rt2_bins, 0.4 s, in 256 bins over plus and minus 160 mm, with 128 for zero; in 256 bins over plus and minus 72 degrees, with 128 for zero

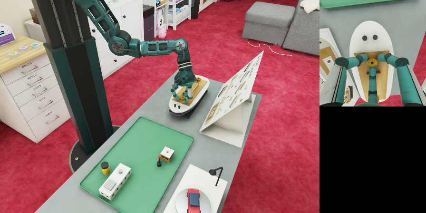R 445 270 876, -4 0 -100, -96 29 4, 30, tips 0 -24 152, 20 12 152, -20 12 153. Base. Camera 963 -355 1516, -56 51 -66, 67 74 1

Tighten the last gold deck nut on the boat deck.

0 129 128 127 128 128 166 203 128 128 128 128 128 128 128 128 128 128 128 128
